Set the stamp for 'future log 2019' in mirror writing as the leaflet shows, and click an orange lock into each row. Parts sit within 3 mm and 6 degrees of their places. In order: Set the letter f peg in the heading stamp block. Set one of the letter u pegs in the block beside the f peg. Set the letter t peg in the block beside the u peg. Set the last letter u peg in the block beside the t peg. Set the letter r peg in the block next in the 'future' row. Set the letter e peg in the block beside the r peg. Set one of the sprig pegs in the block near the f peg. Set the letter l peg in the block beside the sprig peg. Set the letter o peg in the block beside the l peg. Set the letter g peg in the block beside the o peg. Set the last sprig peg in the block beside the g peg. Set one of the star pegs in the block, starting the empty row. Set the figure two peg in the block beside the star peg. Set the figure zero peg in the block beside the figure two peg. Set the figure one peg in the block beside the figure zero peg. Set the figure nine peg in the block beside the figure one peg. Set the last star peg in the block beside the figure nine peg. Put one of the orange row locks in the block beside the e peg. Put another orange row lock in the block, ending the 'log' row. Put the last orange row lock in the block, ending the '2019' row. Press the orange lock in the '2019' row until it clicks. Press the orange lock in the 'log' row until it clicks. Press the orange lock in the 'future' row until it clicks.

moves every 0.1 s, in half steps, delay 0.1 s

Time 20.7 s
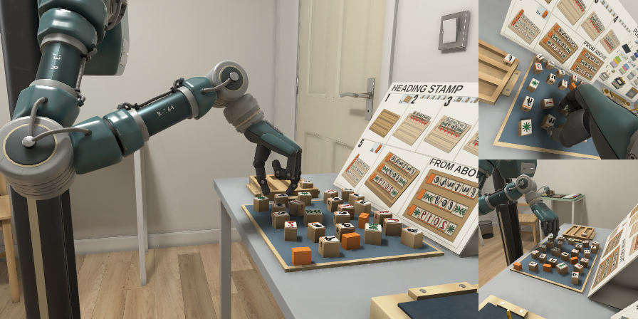C511 R521549422500600502600500496017t515525624i515569626m506543574r490540566l479539560e429526380

hold
hold
R498510502t500498500i500502500
R499520504
R498524502
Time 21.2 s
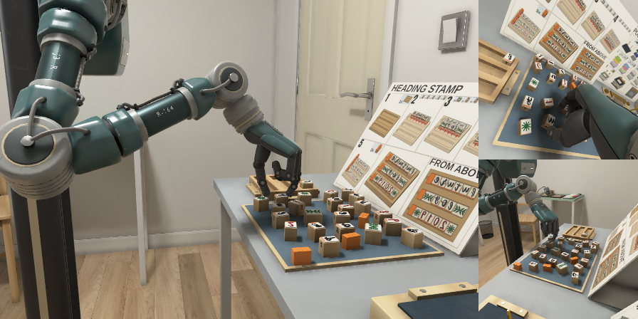C511 R521550422500600502600500496018t515524624i515570626m506543574r490540566l479539560e428526380

R498524502
R498522502
R498516502
hold
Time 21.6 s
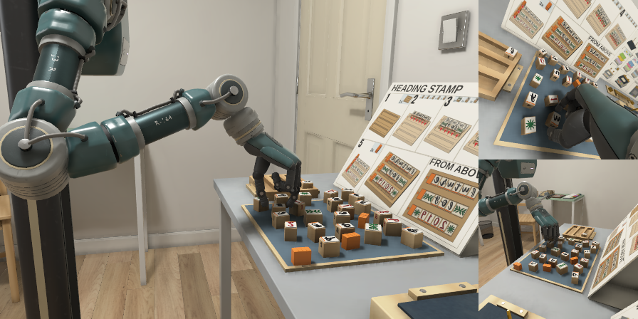C511 R521555422500600502600500496020t515523624i516571626m506544574r490540566l479539560e427527381

hold
hold
Rt500506500i500494500
hold
Ri500494500
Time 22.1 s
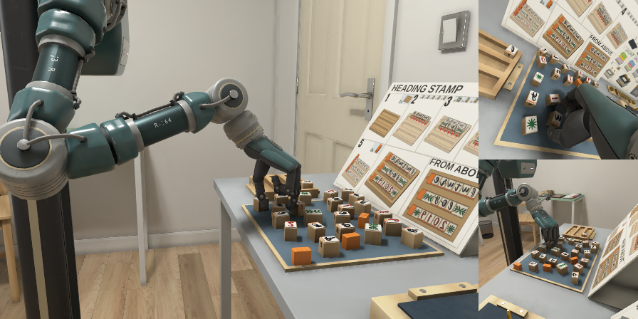C511 R521556422500600502600500496014t515527624i516567626m506543574r490540566l479539560e426527381

Rt500505500i500494500
Rt500505499i500494499
Rt501513496i502487495m500500497r500500497l500500498
Rt502520493i503480492
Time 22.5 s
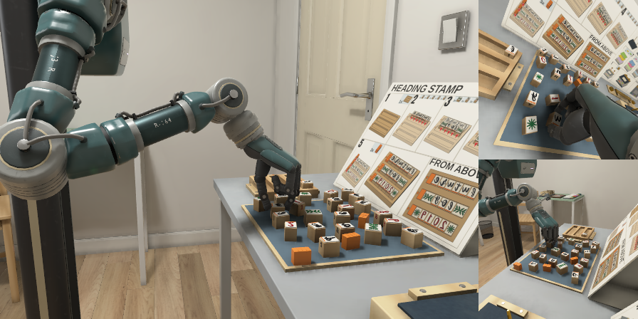C511 R521555422500600502600500496011t515528625i515565626m506544573r490540565l479539559e426527381

Rt502521493i503479492m500500497r500500497l501500497
R498496502t502521493m500500497r500500497
R498488502m500500497l501501498
R500476500m500500497r500500497l501500498
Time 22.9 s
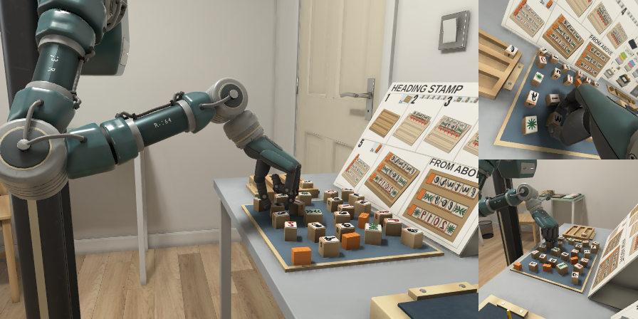C511 R521555422500600502600500496010t515529624i515564625m507544570r490540562l479540556e427527381

R500462500m500500497r500500497l500500498
R501458506
R503462514500500498500m500500497r500501497l500500498
R508470531499496496500
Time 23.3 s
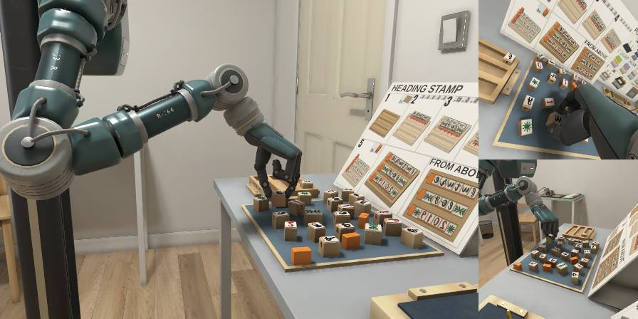C511 R521547423501600502600499496010t515529624i515564625m507544566r490540559l479540554e431526380

R515476548499494496500m500500497l500501498
R525482568499490494500
R533488587500486492500t501521493m500501498r500501499
R535492597500486490500
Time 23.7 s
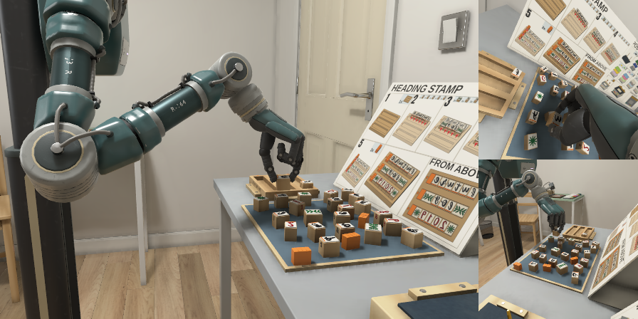C511 R526543434504600501600496502010t515529624i515564625m507544563r490541557l478541552e441530387

R536494601502486489500r500501499l500501499
R535498597502486489500
R532502590502486489500
R527508578502488489500r499501499
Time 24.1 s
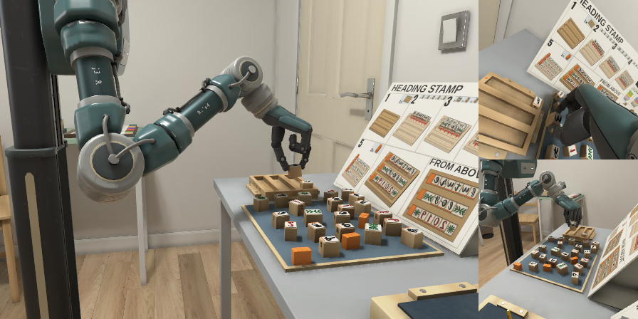C511 R534542455511599503599489512010t515529624i515564625m507545562r490542556l478542551e452534400

R520514563502490491500
R515514546501492494500
R508512529
R503508516502498498500
